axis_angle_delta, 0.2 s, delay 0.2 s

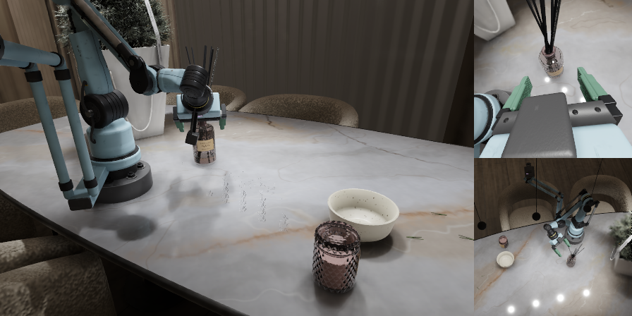R 221 32 901, 6 76 -64, 100 -9 0, 94. Camera 189 -744 1141, 14 90 -40, 98 -17 -4

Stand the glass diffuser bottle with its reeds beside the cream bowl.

position: 0.2 4.9 -4.0
